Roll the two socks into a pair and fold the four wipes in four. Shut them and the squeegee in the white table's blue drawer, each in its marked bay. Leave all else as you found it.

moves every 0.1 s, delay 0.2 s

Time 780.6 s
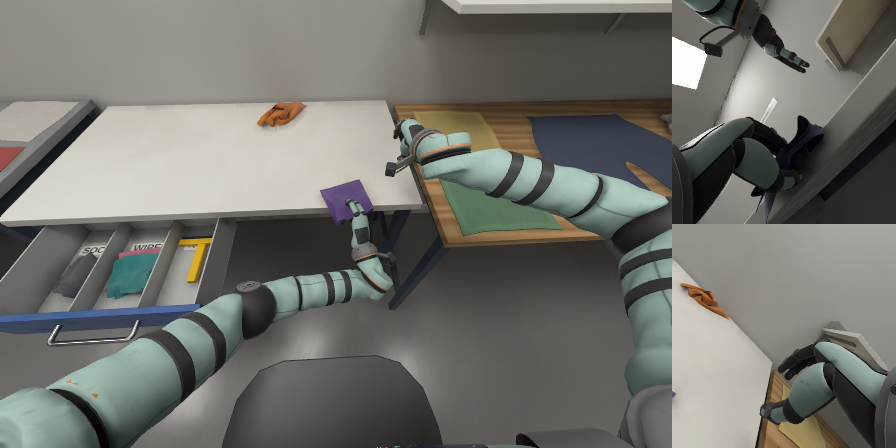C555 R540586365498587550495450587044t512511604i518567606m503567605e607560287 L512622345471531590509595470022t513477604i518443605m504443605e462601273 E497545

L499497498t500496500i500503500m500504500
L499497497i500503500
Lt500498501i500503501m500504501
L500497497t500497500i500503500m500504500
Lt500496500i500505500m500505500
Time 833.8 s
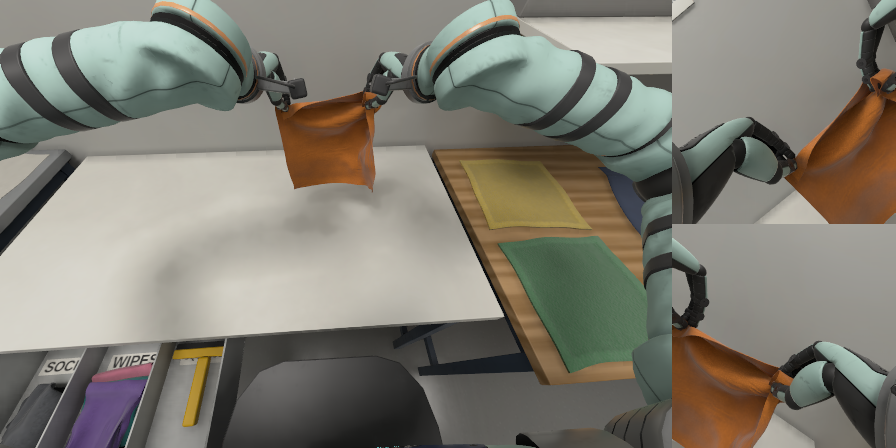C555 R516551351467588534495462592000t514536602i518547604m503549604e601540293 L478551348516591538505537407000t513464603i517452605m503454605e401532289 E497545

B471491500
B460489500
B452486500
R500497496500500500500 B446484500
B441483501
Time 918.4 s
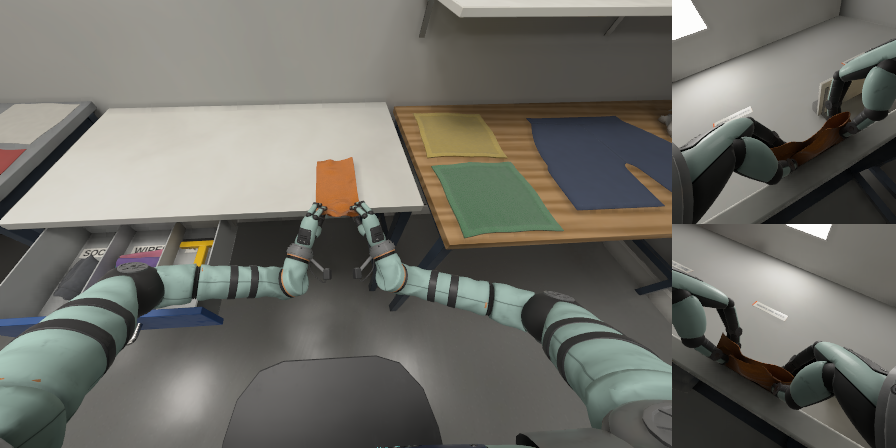C555 R513620343454531583499406534000t514536602i517548604m504548604e595602269 L492620343538531587502594466000t514464603i517452605m504453604e414594279 E497545

R500479505491500499500 L500479505491500499500t501486494
R499478506491500499500 L500478506491500499500
R499480505492500500500 L499481505492500500500
R500486504494500500500 L499485503494500500500
R500491502496500500500 L500491501496500500500
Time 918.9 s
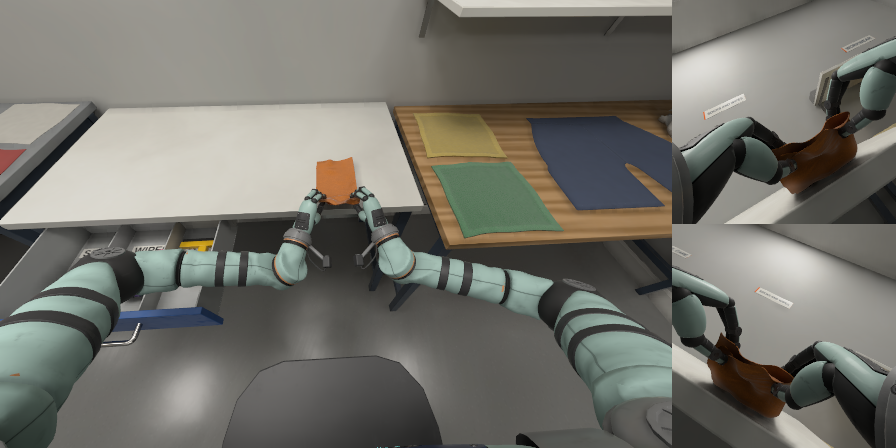C555 R513611346455544578498413548000t514536602i517548604m504548604e599596272 L492611346537544582502587451000t513464603i517452605m504453604e409586283 E497545

hold
hold
hold
R500497499 L499497500
R500491502497500499500 L499491502497500499500
R500484506493500499500 L499484505493500499500e496484507
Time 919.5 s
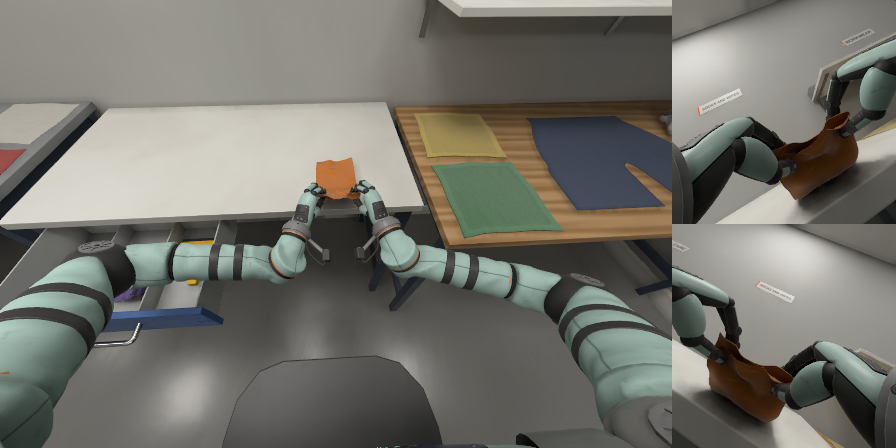C555 R513608347455548575498415553000t514536602i517547604m504548604e601594273 L492609346537548579502585447000t513464603i516452605m504453604e408583284 E497545

R500476508489500499500 L498476507489500500500e495476510
R500469508487500499500e505471519 L498469508487500500500e494471510
R500467507486500499500e504466520 L499467507486500499500e494469510
R500467506485500499500e503464520 L499467506485499499500e496468509
R500466504485501499500e502463518 L499466504485499500500e497467508
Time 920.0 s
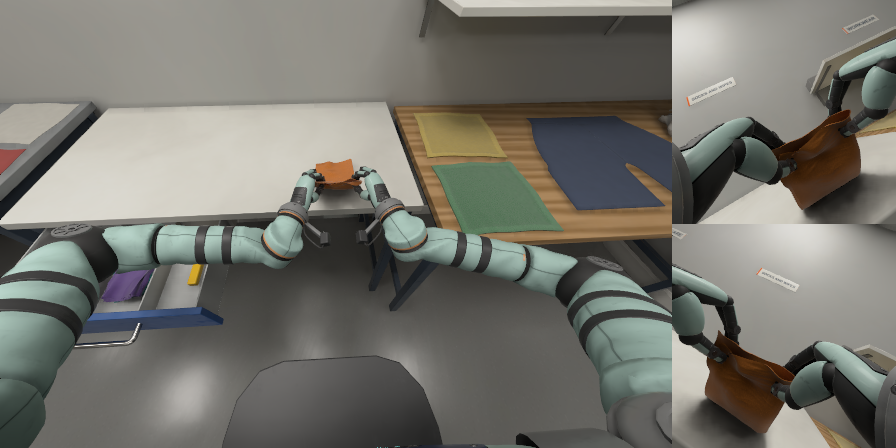C555 R513599351455559567497424565000t514536602i517547604m504548604e603585279 L492599349538559571503576435000t513464603i517452605m504453604e405574287 E497545

R500466502485501499500e501463516 L499466502486500500500e497465507
R500466500487500499500e501465513 L499466500488500499500e498466506
R500466498489500499500e501467511 L500466498489500499500
R500466496491500499500i500490496e500468508 L500465497490500500500
R500466495492500499500e500468506 L499466495491500500500
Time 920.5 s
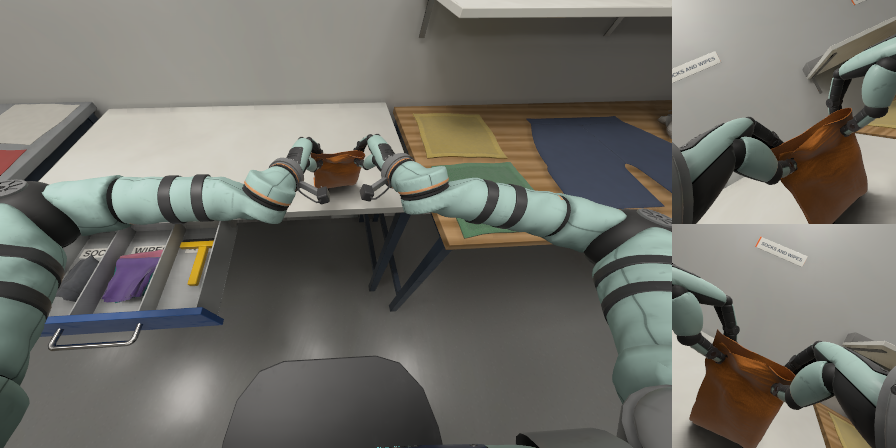C555 R513582353457576549496444583000t514535603i517547604m504547604e604565288 L492582351538576553504556417000t513464603i517452605m504453604e403556291 E497545

R500465493491500500500 L500465492492500499500
R501466491491500500500 L500467491492500499500
R500473492494500499500 L500472493494500500500
R500481494496500500500 L500481494496500500500
R500489496 L499490497
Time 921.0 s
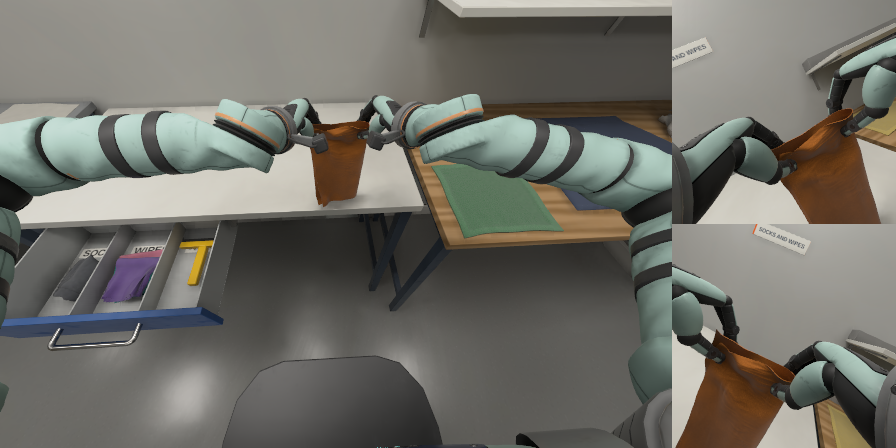C555 R513564350457583536496459591000t514535603i517547604m504547604e604548291 L492564348539583540505541409000t513464603i517452605m504453604e403539291 E497545

R500496498499500500500 L499496499499500500500
hold
hold
hold
hold
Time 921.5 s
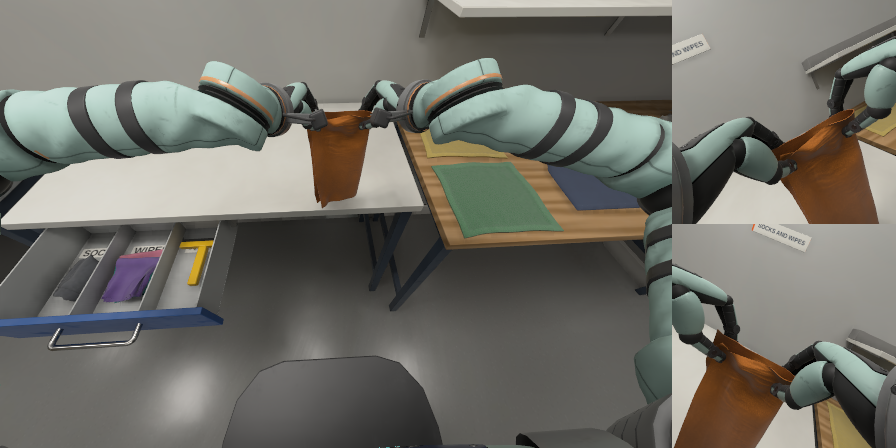C555 R513560348458585532496462593000t514535603i518547604m504547604e604544291 L492560347539585536505538407000t513464603i517452605m504453604e403535291 E497545

hold
hold
hold
hold
hold
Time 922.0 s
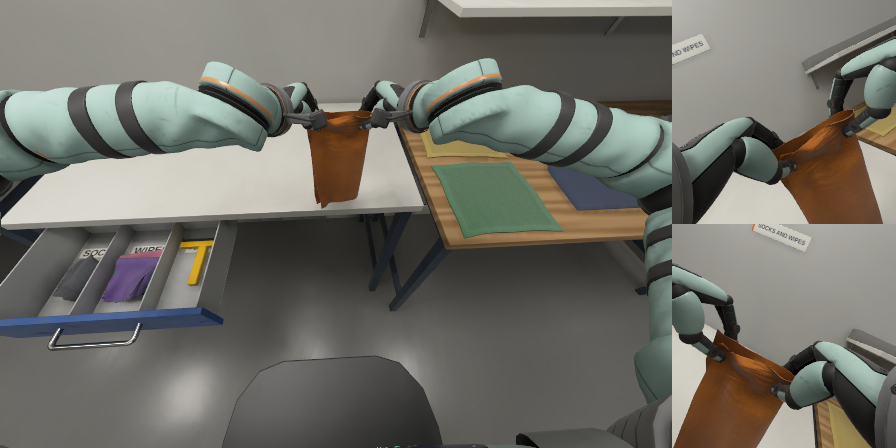C555 R513560348458585532496462593000t514535603i518547604m504547604e604544291 L492560347539585536505538407000t513464603i517452605m504453604e403535291 E497545

L500498498
hold
hold
hold
hold
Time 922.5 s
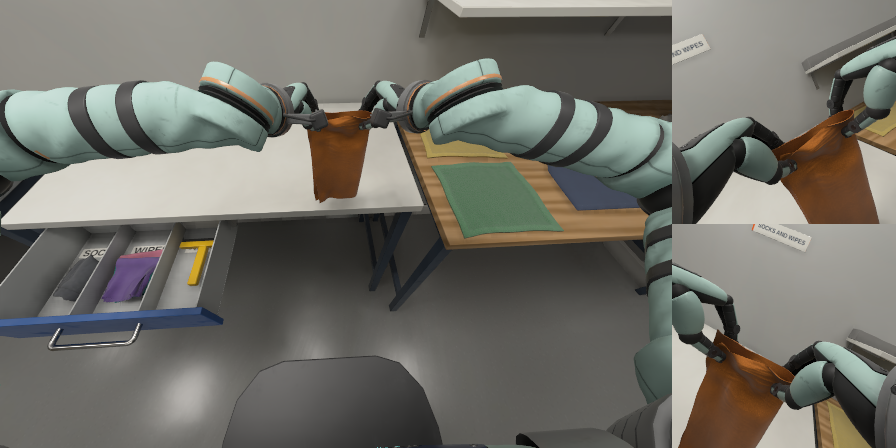C555 R513560348458585532496462593000t514535603i518547604m504547604e604544291 L492560347539585536505538407000t513464603i517452605m504453604e403535291 E497545

hold
hold
hold
hold
hold
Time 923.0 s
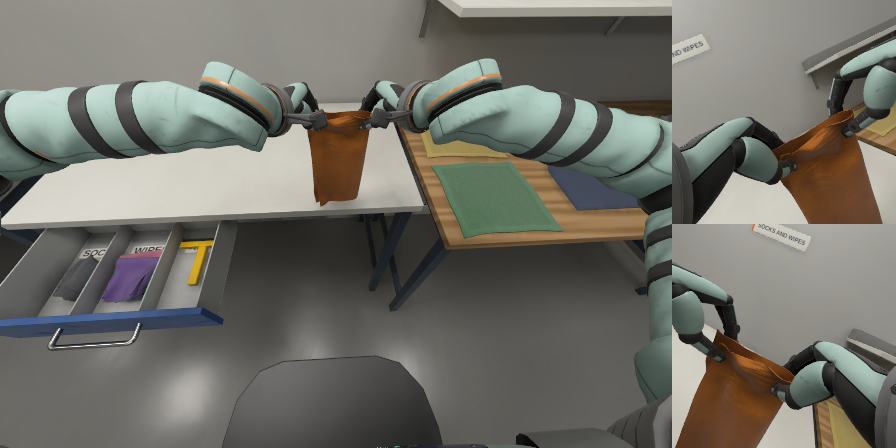C555 R513560348458585532496462593000t514535603i518547604m504547604e604544291 L492560347539585536505538407000t513464603i517452605m504453604e403535291 E497545

hold
hold
hold
hold
hold
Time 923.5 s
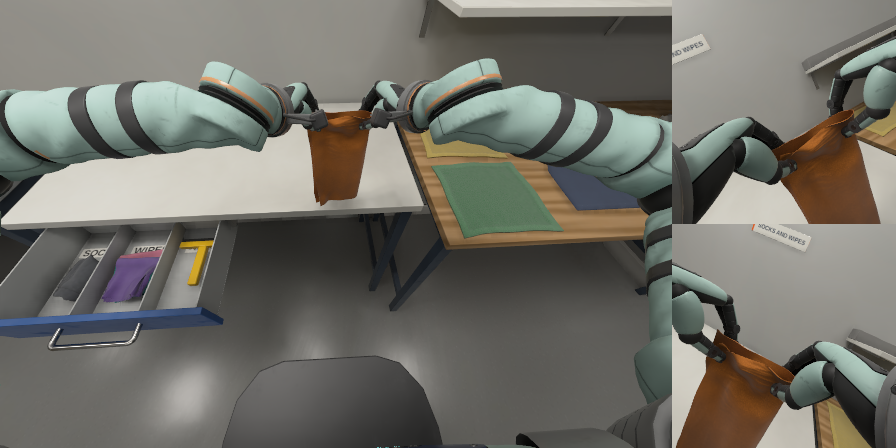C555 R513560348458585532496462593000t514535603i518547604m504547604e604544291 L492560347539585536505538407000t513464603i517452605m504453604e403535291 E497545

R500503491 L500503491
R501508484 L500509484
R501512480 L500513480
R501515480 L501515480
R501515484 L501515484
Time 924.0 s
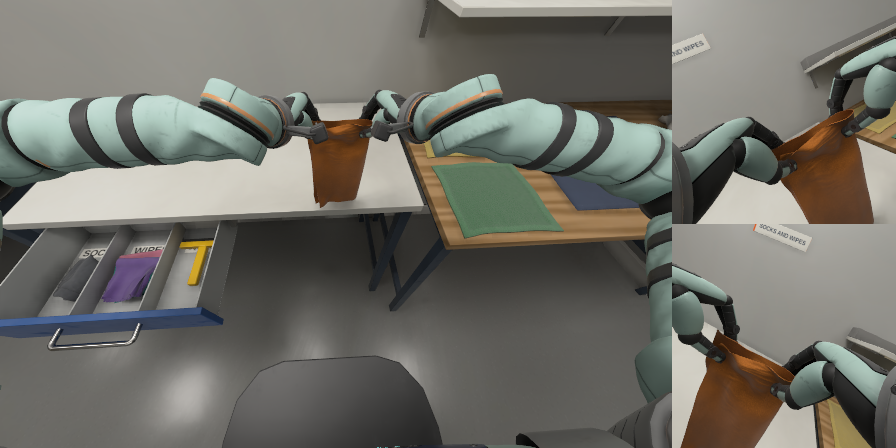C555 R514562344457584533496462592000t514535603i518547604m504547604e605545290 L492563343539585536505538408000t513464603i517452605m504453604e402536291 E497545

R500514489 L500514489
R500511495 L500511495e499505500
R500508501 L499508501
R499506511 L499505511
R499505520 L498504520
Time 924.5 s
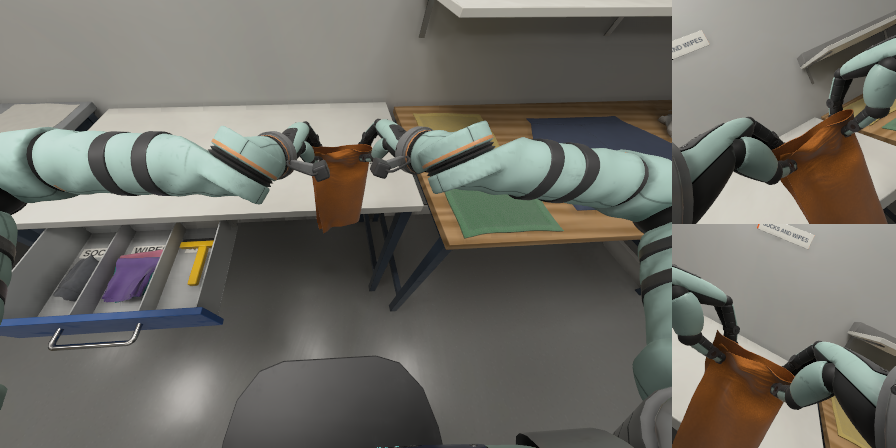C555 R514571338457584533496462593000t514535603i518547604m504547604e607550289 L492571337539585536505538407000t513464603i517452605m504453604e402541291 E497545

R498504525 L498504526
R498503528e493502506 L498504527
R499505526 L498506525
R499507521 L498508521
R499510519 L498510519
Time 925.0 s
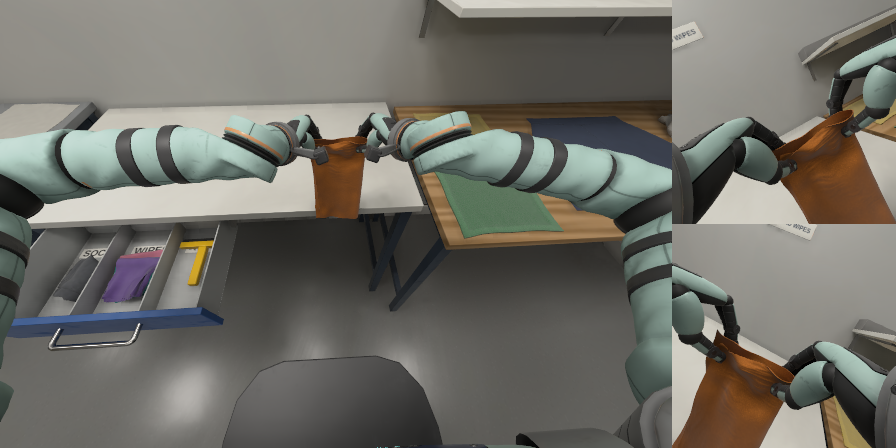C555 R513574351458585532496463593000t514535603i518547604m504547604e604552291 L492574350539585536504537407000t513464603i517452605m504453604e403544292 E497545

R499513518 L498513518e506507503
R499514518 L498515518
R499514518 L499514518
R499514517 L499514517
R499513516 L498513517
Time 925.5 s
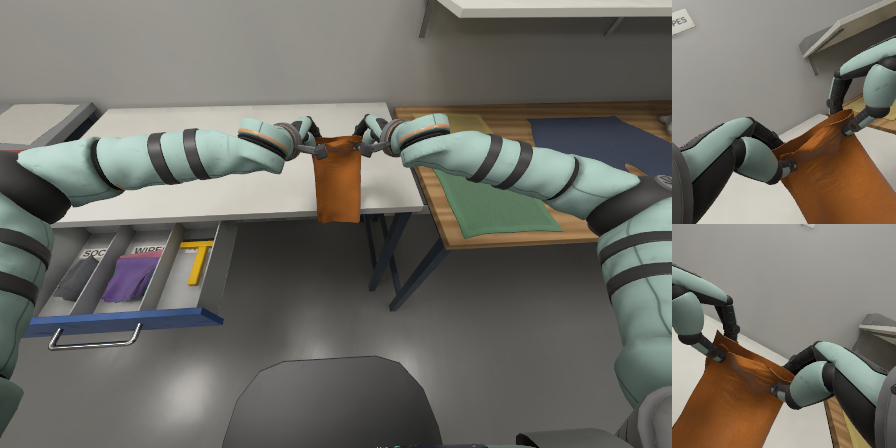C555 R513582362458585532496463593000t514535603i518547604m504547604e600557293 L491582361539585536504537407000t513464603i517452605m504453604e406548293 E497545

R499512516 L498513516
R499512517 L498512516
R499512516 L499511515
R499510515 L499511515
R499508514 L499509514
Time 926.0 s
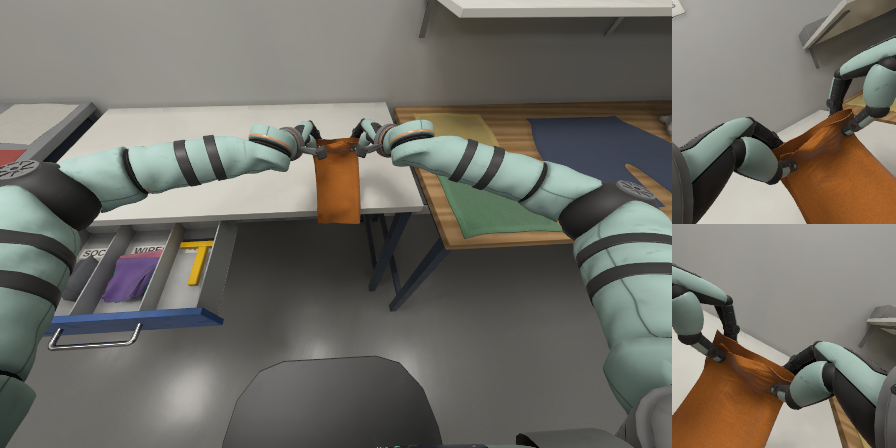C555 R512590372458585532496463593000t514535603i518547604m504547604e595561295 L490590371539585536504537407000t513464603i517452605m504453604e410553295 E497545

R499507513e490500505 L499508513e510502504
R499507512 L499507512
R500506511 L498505511
R500503508 L499503508
R499501505 L499501505
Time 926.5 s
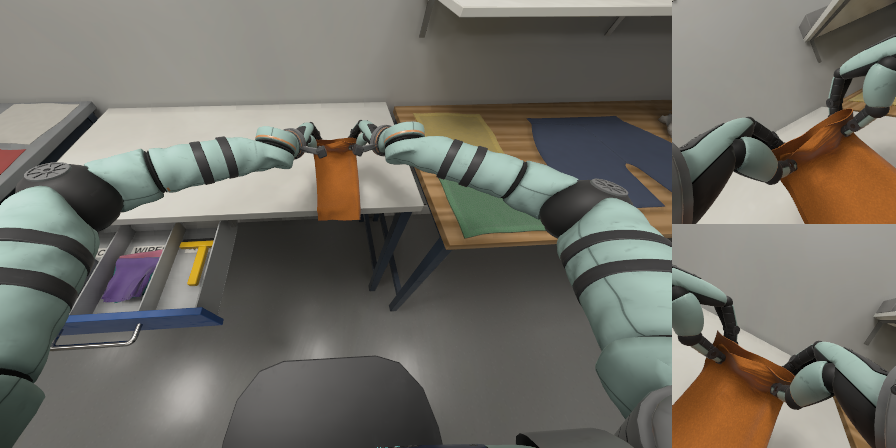C555 R512596380458585532496463593000t514535603i518547604m504547604e590563297 L490596379539585536504537407000t513464603i517452605m504453604e415556296 E497545

hold
L500499499
hold
hold
hold
hold
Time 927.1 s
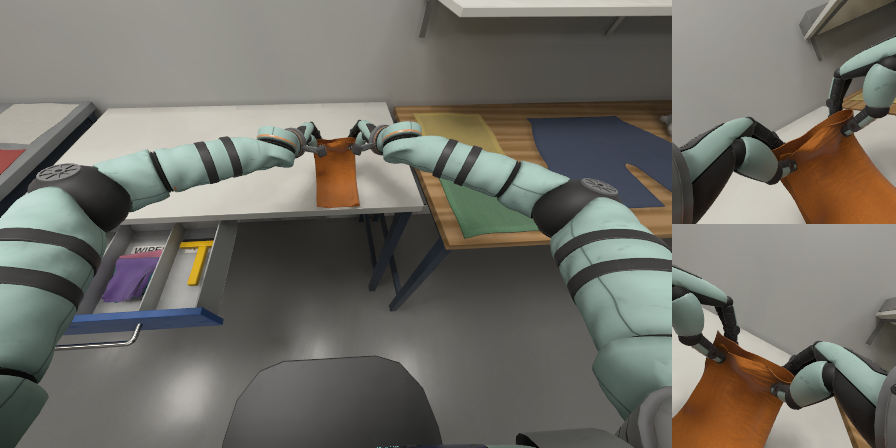C555 R512597382458585532496462593000t514535603i518547604m504547604e588564298 L490597381539585536505538407000t513464603i517452605m504453604e417556297 E497545

hold
R500498495502500500500 L500498494501500500500
R501499490503500500500 L500498490503500500500
R501499486504500500500 L500499486505500500500
R501499483506500500500 L500499483506500501500
R501503481509499500500 L500502481509500501500
R501506481511499501500 L501506481511500501500
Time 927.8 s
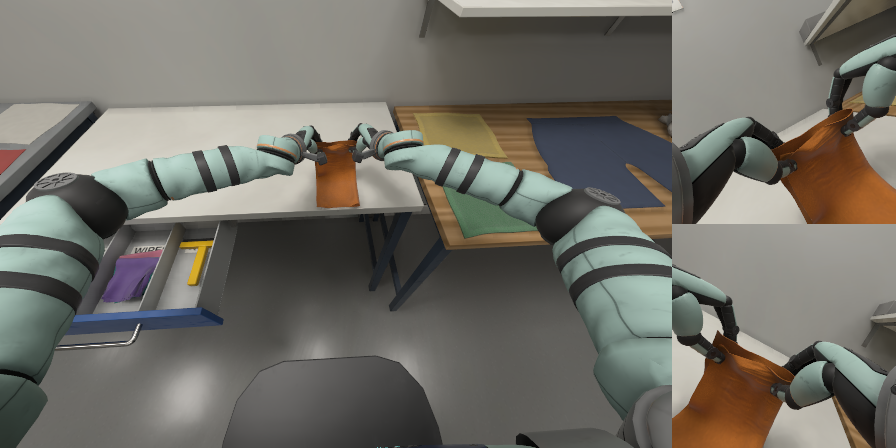C555 R512597378458583537496458590000t514535603i518547604m504547604e590566296 L490597377539583541504542410000t513464603i517452605m504453604e414559296 E497545

R501509482512500501500 L501509482512500500500e495524491
R500511483513500501500 L501511483513500500500
R500511483513500501500e502530482 L501511483513500501500
R501512483512500501500 L501511483512500501500
R501512483512500501500 L500512483512500500500
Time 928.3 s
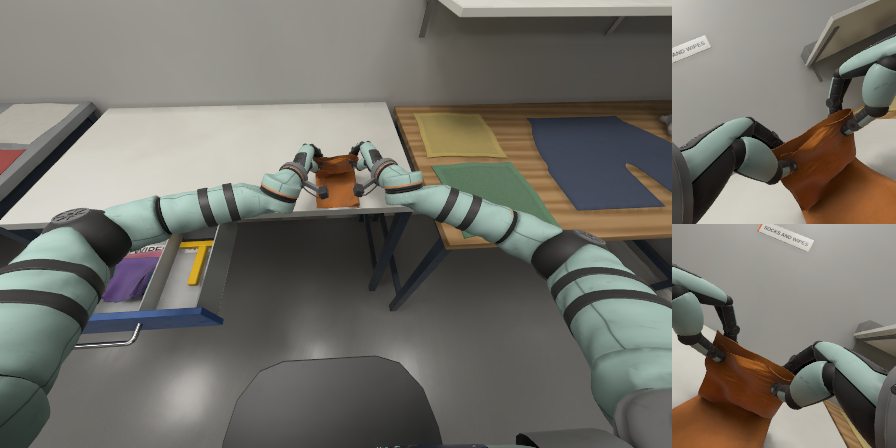C555 R512601370457572554496439579000t514535603i518547604m504547604e595581288 L491601368538572558504561421000t513464603i517452605m504453604e410571290 E497545

R500512484512500501500 L500512484512500500500
R500512485511500501500 L501511485511500500500
R501511486510500500500 L501511486510500501500
R501510488509500500500 L500511488509500501500e503513492
R500510489508500501500 L500510489508500500500e503510493
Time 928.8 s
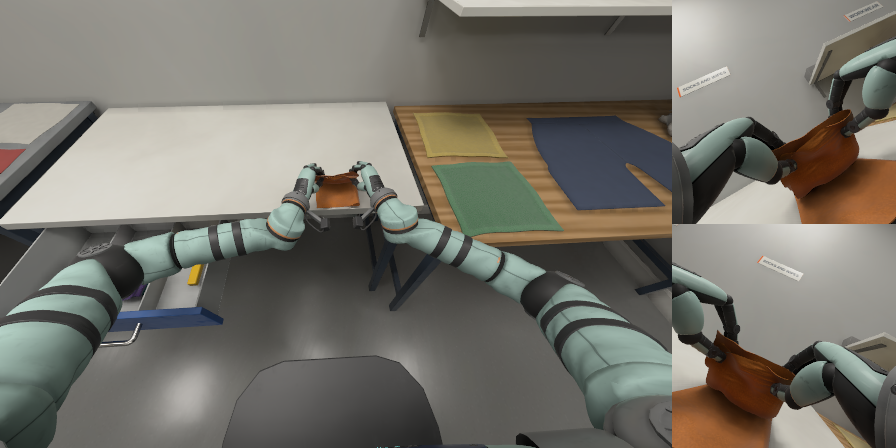C555 R513608362456559568497424564000t514535603i518547604m504547604e594596276 L491608360537559572503577436000t513464603i516452605m504453604e409585283 E497545

R500508490508500501500e495513487 L500508489507500500500
R500507490507500500500 L500507490506500500500
R500506491505500500500 L500506492505500500500
R500504493504500500500 L501505493504500501500
R500503495 L501503495503500500500
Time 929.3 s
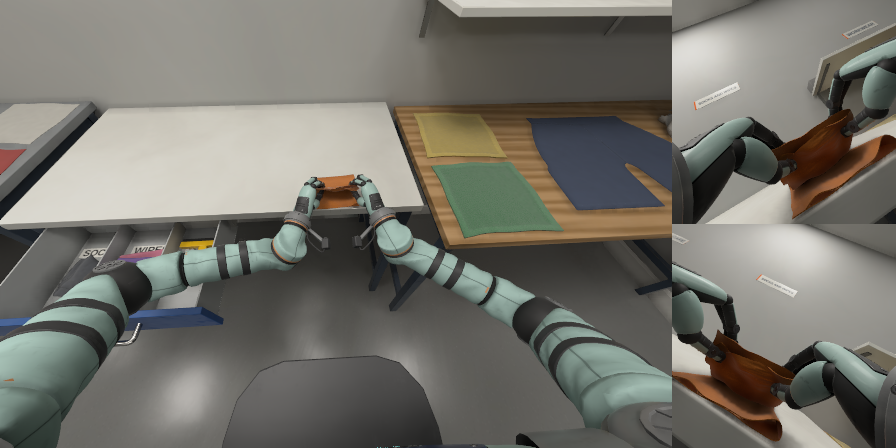C555 R513613357456549575497415553000t514535603i518547604m504547604e592605268 L491613355537548579503585447000t513464603i516452605m504453604e410592279 E497545

R500501497502500500500 L500501497502500500500
R500500498 L499500498
hold
R500498499
hold
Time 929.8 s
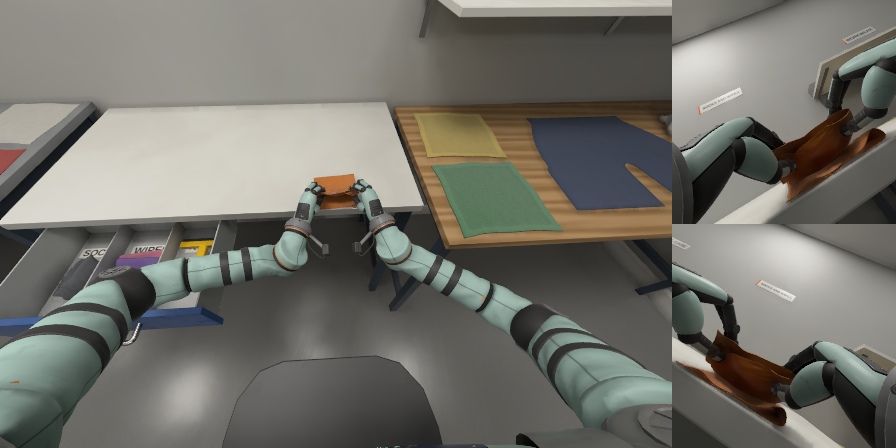C555 R513615355456546577497413550000t514535603i518547604m504547604e591607265 L491615354536546581503587450000t513464603i516452605m504453604e411594278 E497545

hold
L500498499
Lt501487495i500511496
Lt501489496m500503499
Lt501490496i501510496
R500499500t500508497i500493498m500498499 L500499500t501494497i501507497m500502499
R500499500501500500500t499498501i500500499m499502501 L500499500501500500500t500502500i501501499m500499500
Rt499491502i500505501m499505501 Lt499509501i500495500m500495500
R500498500 L499499499i500496501m500496501
Rt499489501i500508501m500507501 Lt499511501i500492501m500493501
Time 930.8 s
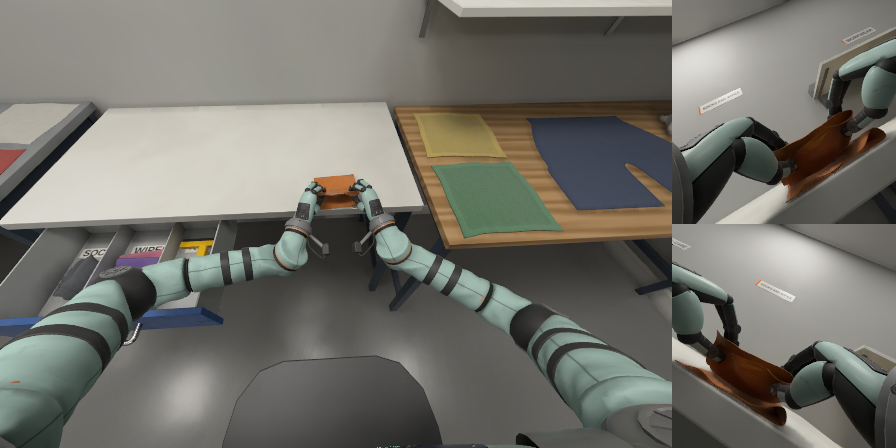C555 R513615355456545577497413549001t514534603i518547604m504548604e591607265 L491615354537545582503587451001t514466603i518453605m504452605e411594278 E497545

R499499500501500500500t500496500i500503500m500502500 L500499500501500500500t500505501i500497501m500497501
Rt500495500i500505500m500504500 L500499500t500505500i500495500m500495500
Ri500503500
Lt500502500
Rt500499500 Li500499500
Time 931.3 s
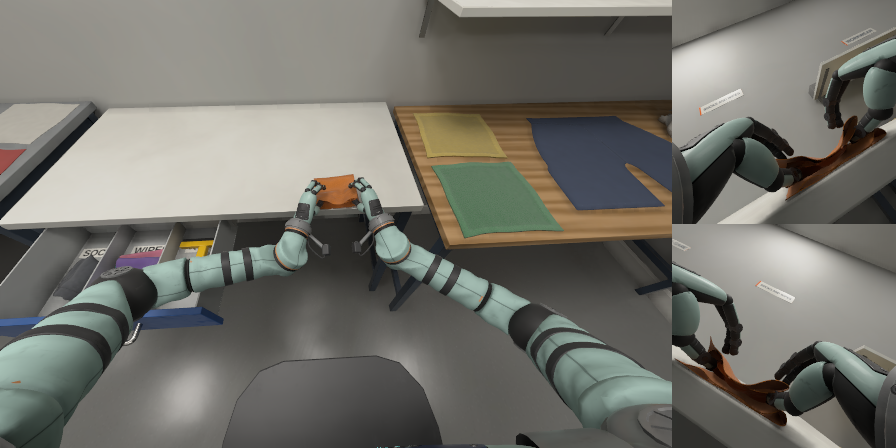C555 R513615356456544578497412548019t513524604i518555605m503555605e591607265 L491615354536544582503587452020t513477604i518445606m504445605e411594277 E497545

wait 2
R502498499 L498498499
R505498499t500499500i500501500m500501500 L496498499
R507497499 L493498498
R508497499 L491498498t500501500i500499500m500499500
R510497499t500499500 L490497498
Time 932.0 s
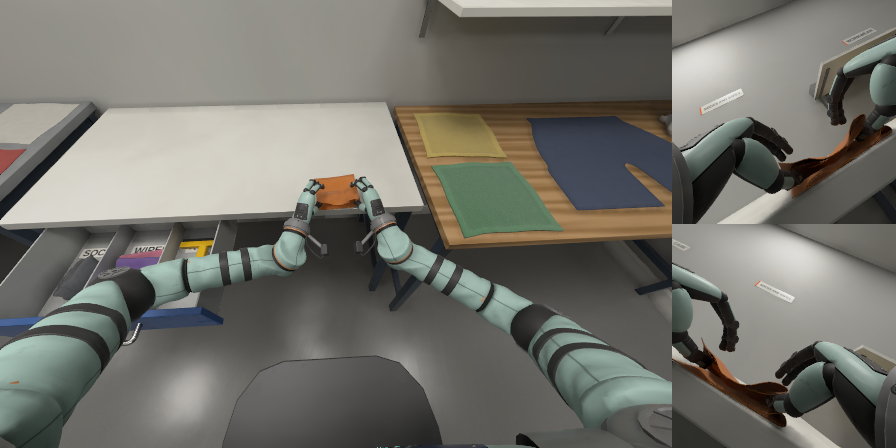C555 R514615356455544578497413548023t513522604i518557605m503557605e592607265 L490615354537544582502587452023t512478604i518443605m504443605e411594277 E497545

R511496499t500498500i500501500m500501500 L489497498t500502500i500498500m500498500
R512496499500501500500 L488497497500499501500
R513496499499502499500t500498500i500502500m500502500 L487497497499498501500t500502500i500498500m500498500e491495498
R513496498499502499500 L487497497499498501500e491494498
R512496498499502499500t500497500i500503500m500503500 L488497496498498501500t500502500i500498500m500498500e491496497
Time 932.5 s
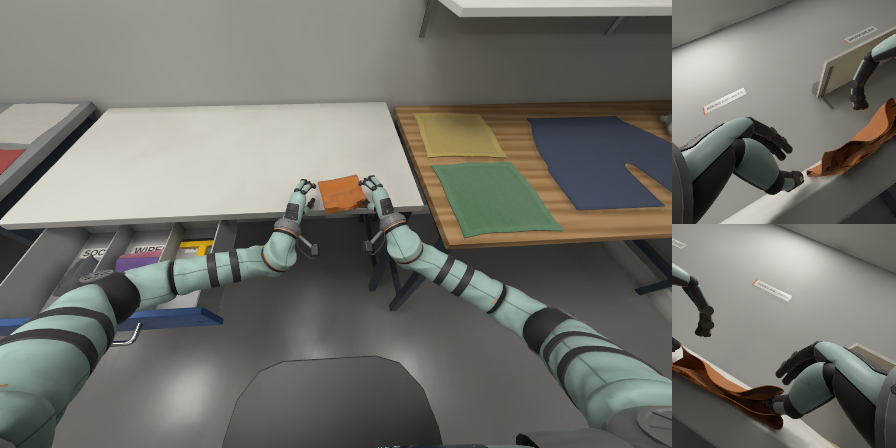C555 R520614356456545578498413549026t513520604i518558605m503558605e596606263 L484615353535545582502587451026t512480604i518441606m504441605e406593275 E497545

R512494498498504498500t500497500i500503500m500503500 L488496495497497502500t500503500i500498500m500497500e491497496
R512492497496505497500 L489494494496496502500m500498500e491497496
R511491497496504497500t500496500i500503500m500504500 L490492492496495502500t501504500i500496500m500496500e492496497
R509491497496504497500t500497500m500502500 L490491491496495503500t501502500i500498500m500498500e492496497
R507492497497504497500t500496500i500503500m500503500 L493493493497497502500t500503500i500497500m500497500
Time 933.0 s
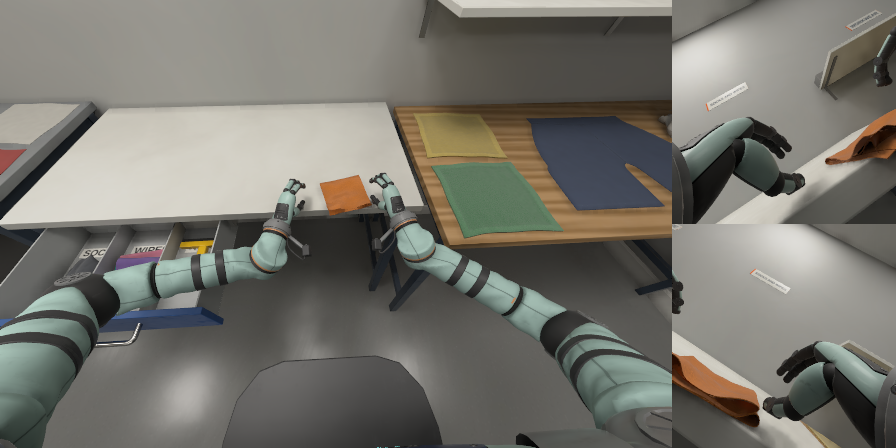C555 R528612355463550578498415553032t512517604i518562605m503562605e601603261 L477613351529551581503584446032t512483604i518438606m504438605e400591273 E497545

R505494497498502498500 L495495494498498501500
R502496498499501499500 Lt500502500
hold
hold
hold
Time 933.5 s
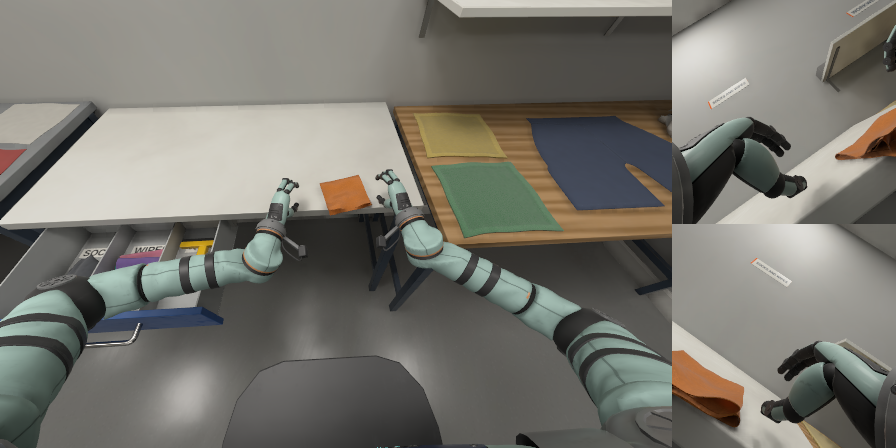C555 R531609354469555577497418557040t512513604i518565605m503565605e604600262 L474611348524555580503582443039t513486604i518435606m504435605e397589272 E497545

L500498499
R500498499
hold
R500497499
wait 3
R499496501496499499500i500501500m500501500
R499492502492498497500t501499500i500502500
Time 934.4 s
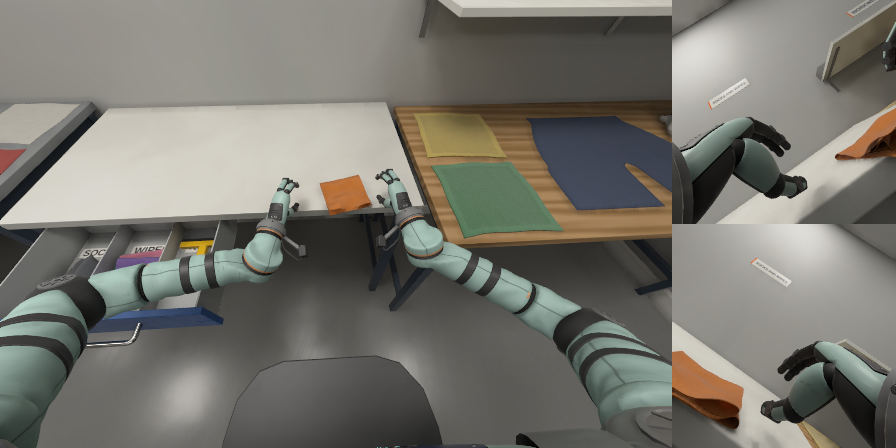C555 R531609354469555577497418557040t512513604i518565605m503566605e604600262 L474611348524555580503582443039t513487604i518435606m504435605e397589272 E497545

R499489504489497495500
R499488505486497495500t500498500i500502500m500502500
R498489505484497494500
R498491505484496493500t500498500i500502500m500502500
R497493505485495493500e503460525
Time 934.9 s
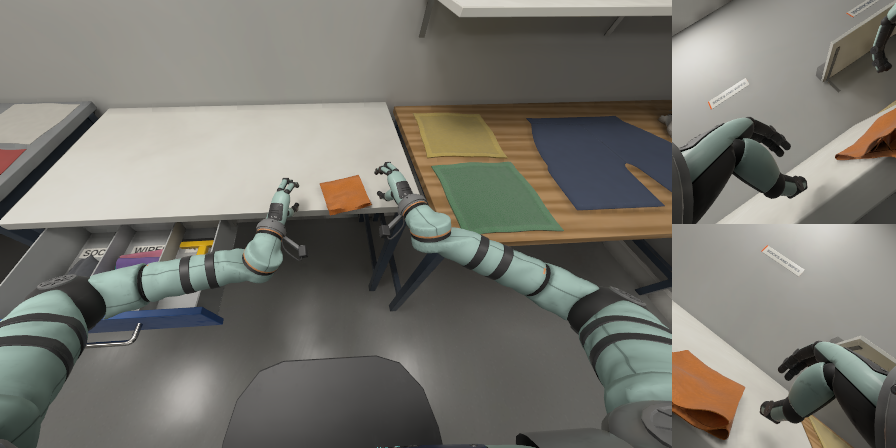C555 R530606356469568566490429569043t513512604i518567605m503567605e608590269 L474611348524555580503582443039t513487604i518435606m504435605e397589272 E497545

R496495505486494493500t500498500m501502500
R494497505488492492500i500501500
R491498505489490491500t500498500i500501500
R487499505490489491500i500501500m500501500
R484500505491488490500i500502500m500502500
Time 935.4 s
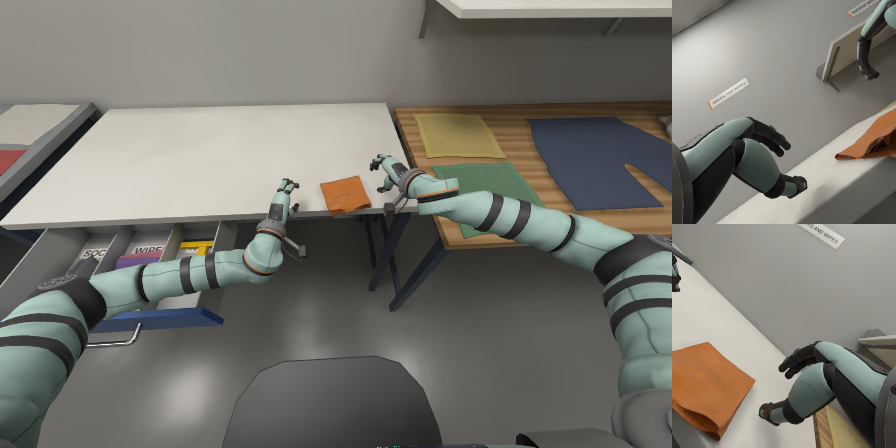C555 R528605359475587542474452583047t513509604i518569605m504569605e609571282 L474611349524555580503582443039t513487604i518435606m504435605e397589272 E497545

R482500504491488490500t500499500
R481500503491489491500t500499500
R481502503491489491500t500499500
R481503503491489491500
R478507504492488493500
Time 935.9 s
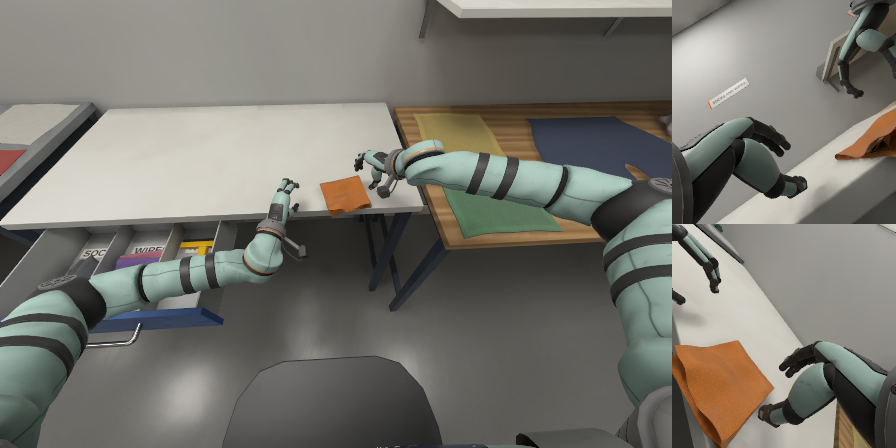C555 R520606361485596522449473582051t513508604i518571605m504571605e600556293 L474611348524555580503582443039t513487604i518435606m504435605e397589272 E497545

R476512503493488494500
R481515502494489494500
R488516501496491495500
R494515499497494497500
R498513498499497499500
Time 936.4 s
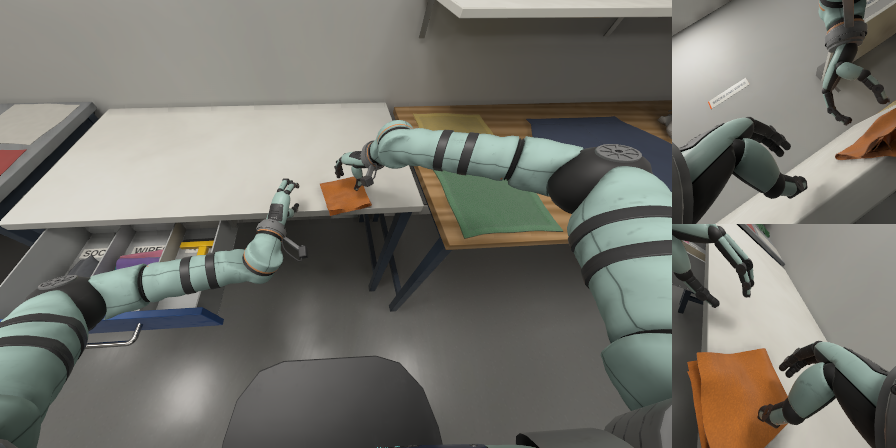C555 R509612363496600505429493570051t513508604i518571605m504571605e585552302 L474611348524555580503582443039t513487604i518435606m504435605e397589272 E497545

R500510499500499500500
R501506499
R501502498
hold
R500499499
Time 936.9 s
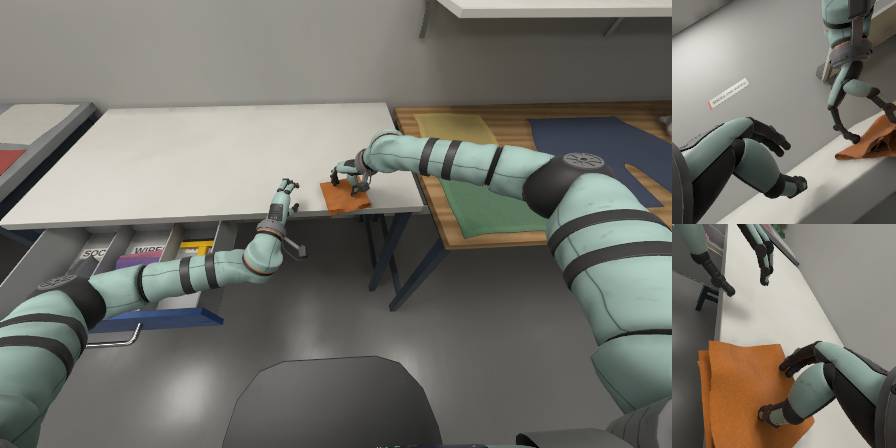C555 R507619363498600502425497566051t513507604i518571605m504571605e581556303 L474611348524555580503582443039t513487604i518435606m504435605e397589272 E497545

hold
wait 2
R500499498
R500500497
R500500496500503500500
R500499495500507500500e499494502
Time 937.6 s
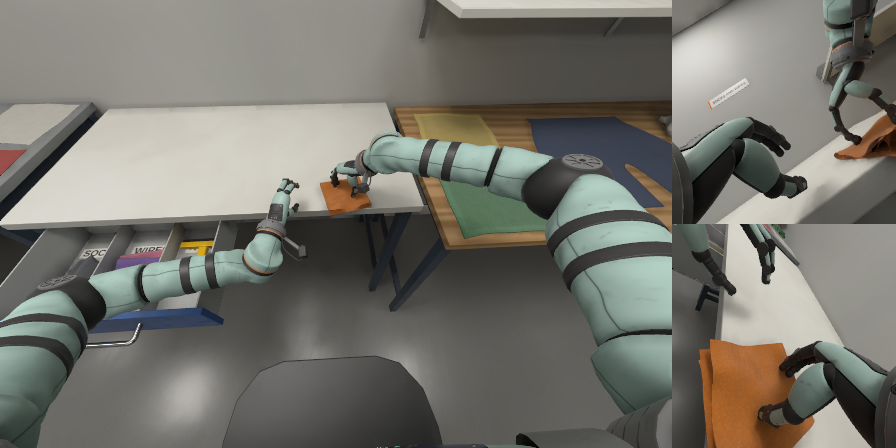C555 R507620363498600502425497566051t512507604i518571605m504571605e581556303 L474611348524555580503582443039t513487604i518435606m504435605e397589272 E497545

R500499493500509500500t501499500
R499499492500509500500
R498500490500508500500
R498499489500508500500m499500500
R499499491500507500500
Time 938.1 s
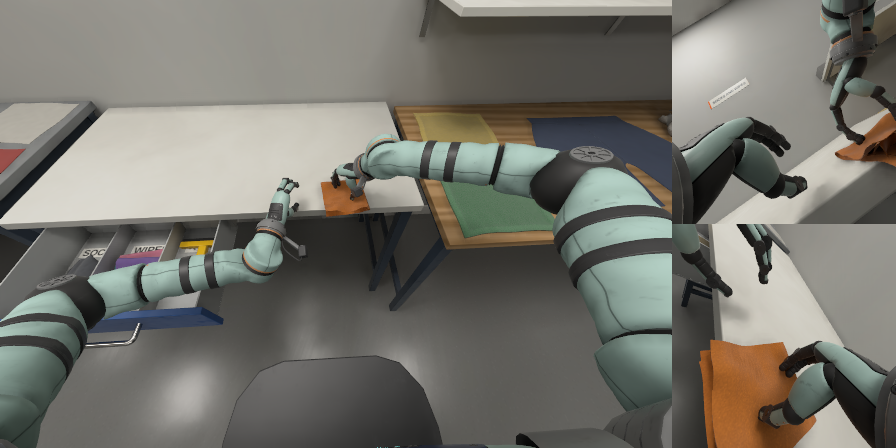C555 R507619360498600502435497576051t512507604i518571605m504572605e582554303 L474611348524555580503582443039t513487604i518435606m504435605e397589272 E497545

R499499494500505500500
R499499496t501499501
hold
Rm501501500
Rt502499500
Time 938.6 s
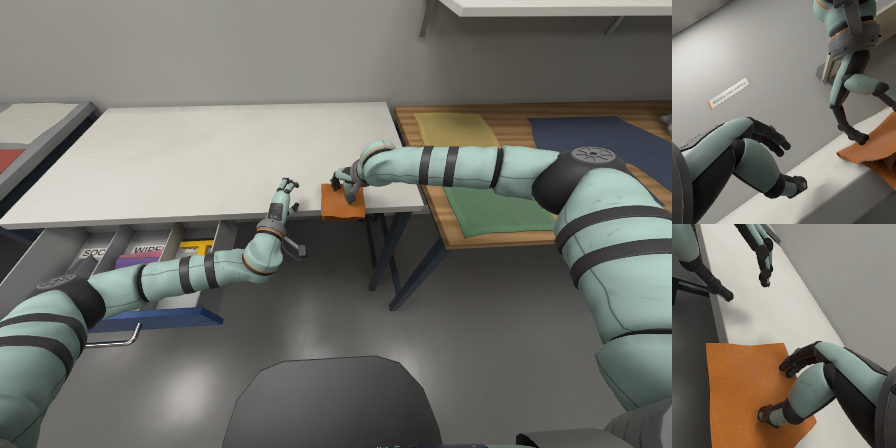C555 R506619357499600502442498581052t512507605i518571605m503571605e583554302 L474611348524555580503582443039t513487604i518435606m504435605e397589272 E497545

hold
Rt501501500i500497500m500498500
Rt500507500i500493500m500496500
Rt500510500i499492500m500495500
Rt500507500
Rt500505499i500497500m500497500
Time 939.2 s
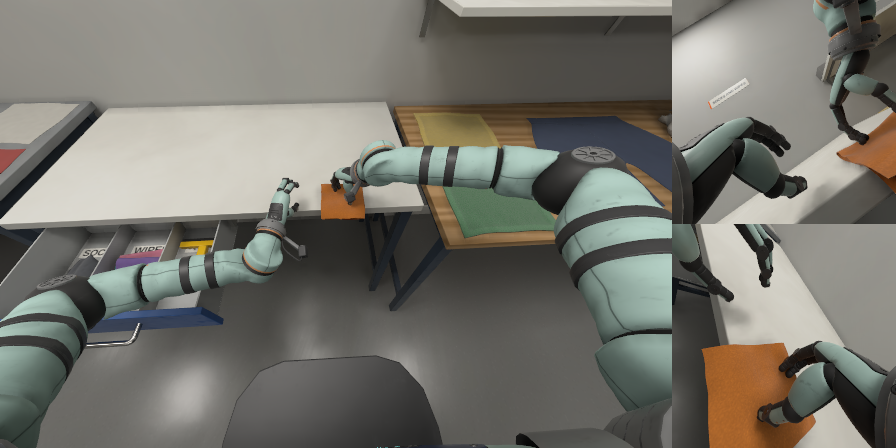C555 R506619357499600502442498581049t513508605i518568605m504570605e583554303 L474611348524555580503582443039t513487604i518435606m504435605e397589272 E497545

Ri500498500m500496500
hold
Rm500497500
Ri500499500
Rt500501500
Rm500499500
R501493499
R501485499501501501500 L500498498t500501500i500499500m500499500
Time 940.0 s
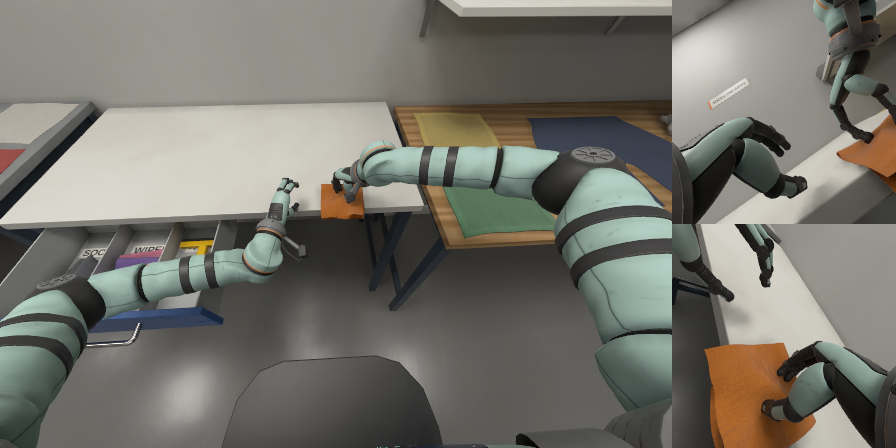C555 R506619357499600502442498581035t513514604i517561605m504563605e583554303 L474611348524555580503582443039t513487604i518435606m504435605e397589272 E497545

R504477499503504502500t500499500i500503500m500502500 L501498495500499501500t500502500i500497500m500498500
R509472499505506503500t500494500i500509500m500508500 L503499491501498501500t500501500i500499500m500499500
R517472498506507504500t500492500i500510500m500509500 L506498487503498501500t500504500i500496500m500496500
R524474498506508504500 L509498484503499501500t500502500i500499500m500499500
R527476498507508504500 L512500483503498502500t500506500i500494500m500495500
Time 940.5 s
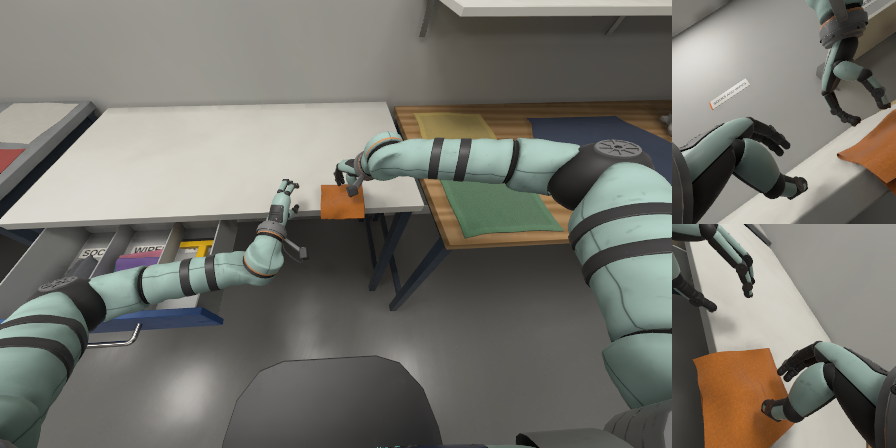C555 R508611357496600506446493584039t513513604i517564605m504565605e587550301 L475611346523554581503582444042t513488604i518433606m504433605e398590271 E497545

R527479497508509504500e524494486 L515500482504497502500t500501500i500499500m500499500e514513497
R528482496509510504500e524497485 L519502481505496503500t500506500i499494500m500494500e519516498
R529483495510511504500e523501484 L524504480505496503500t500502500i499499500m500498500
R530486494511512504500 L528507481505495503500t500507500i500494500m500493500
R530486493511512504500 L530507483505495504500t500502500i500498500m500498500
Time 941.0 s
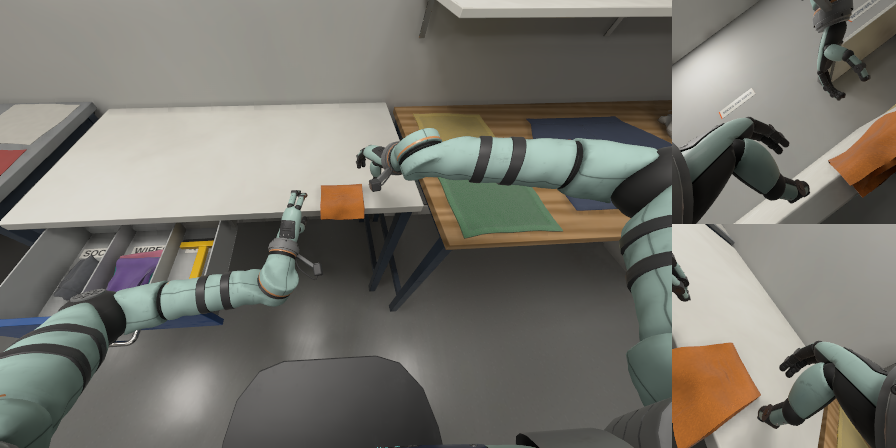C555 R522599357491597522462476589052t513507604i517571605m504571605e601546294 L482611338516549586502586450051t512492604i518429606m503429605e404598268 E497545

R529488491510511503500 L528508487505495504500t500505500i500495500m500495500
R528490489509510502500 L526509492505495503500t500502500i500498500m500498500
R527491487509510501500 L524510495505496502500t500504500i500497500m500497500e533510500
R527492485508510501500 L523511496505496502500e532507500
R522494486507509500500 L519510498504497502500
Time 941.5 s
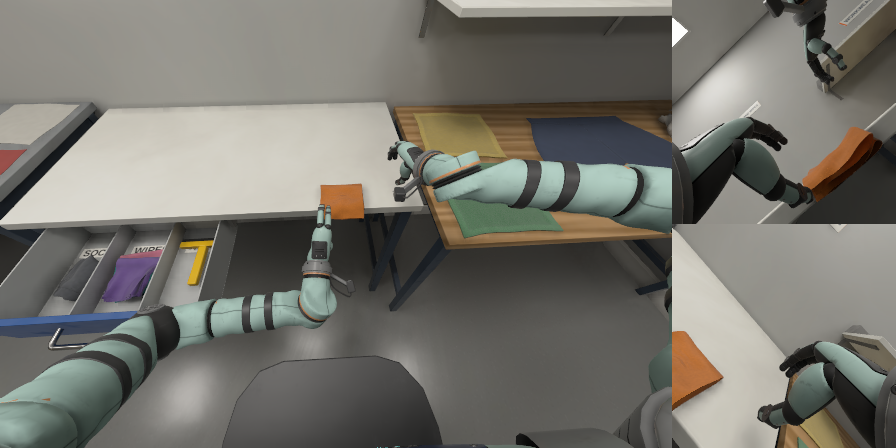C555 R539592353492590543483456588052t513507604i517571605m504571605e613548283 L497616330505541591501591458063t512498605i518423606m503422606e422610265 E497545

R515496489505506500500 L513507499502498502500
R507498494502503500500 L506503499501499501500
R502498497
R499498499
hold
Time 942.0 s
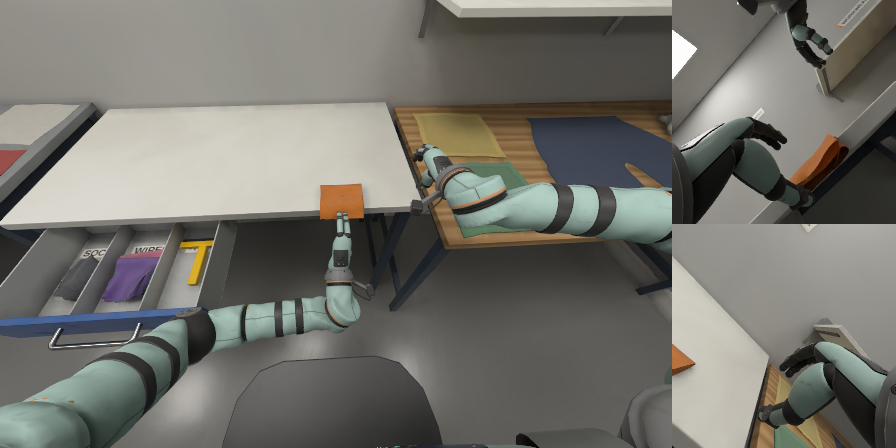C555 R549590348497585553495447585052t513507604i517571605m504571605e619549276 L505621330499535594500594465067t512501605i518421606m503421606e434612265 E497545

hold
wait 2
R498499499
hold
hold
L500505501501499500500
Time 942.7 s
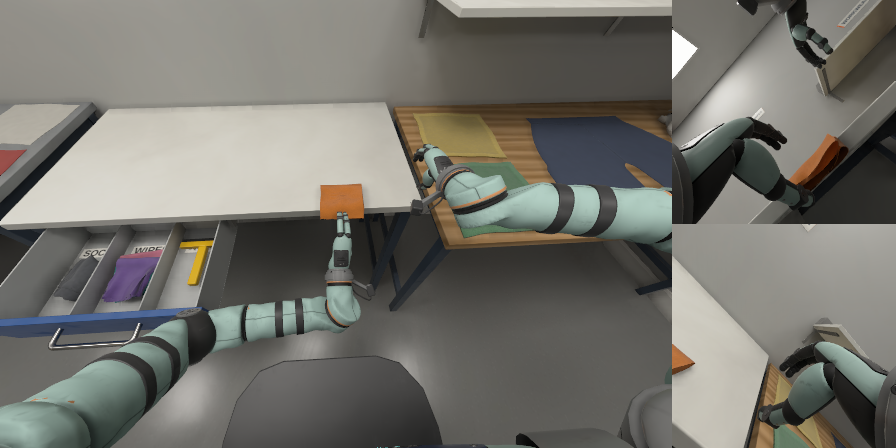C555 R549590348497585553496447585052t513507604i517571605m504571605e619549276 L505621330499536593500593464067t512501605i518421606m503421606e434612265 E497545

L500510504503499500500
L499510509504500500500
L499508514503500500500
L499504520
L498500525
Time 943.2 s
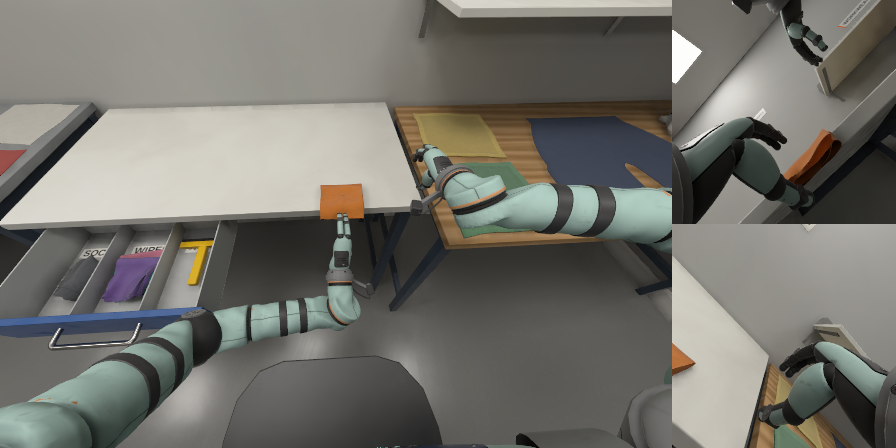C555 R549590348497585553496447585052t513507604i517571605m504571605e619549276 L505625332498532595500595468067t512501605i518421606m503421606e436613264 E497545

L498498525
L498498522t501499500i500501500m500501500e507491513
L498498514t501496501e505493510
L499497506t500498500i500500499m500502500
R499498498 Lt500499500i500499500m500500499
